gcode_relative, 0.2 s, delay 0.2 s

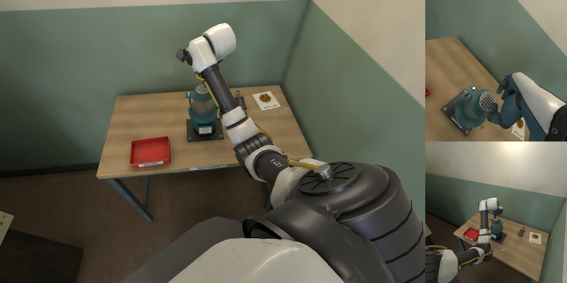R 563 -377 273, -1 0 -100, 97 -26 -1, 13, tips 18 27 106, 17 67 108, 7 43 74, -10 40 66, -21 40 59. Base. Head -36 54. Camera 55 -47 732, 47 -35 -81, -59 -81 0

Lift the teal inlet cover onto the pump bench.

G91 G1 X0.2 Y0.0 Z-0.4 A-0.1 B-0.1 C-0.4 S13.1
